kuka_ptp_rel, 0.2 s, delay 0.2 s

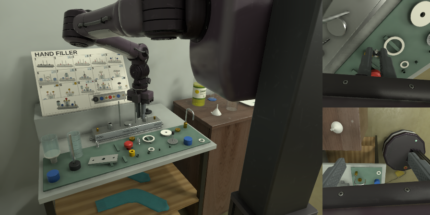R joints 152 58 -146 115 -79 26 -151, 420 -332 362, -1 0 -100, -96 -26 1, 110. L joints 81 40 -105 92 -70 -7 98, 479 194 116, 0 0 -100, -68 -73 0, 13. Torso joints 841. Camera -404 382 531, 88 -28 -39, -31 -95 1

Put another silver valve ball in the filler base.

R: PTP_REL {A1 0.09, A2 0.07, A3 0.01, A4 0.13, A5 -0.05, A6 -0.02, A7 0.06}
L: PTP_REL {A1 -1.31, A2 -7.02, A3 -0.37, A4 -12.34, A5 0.83, A6 2.75, A7 -4.60}
L: GRIP(9.7)
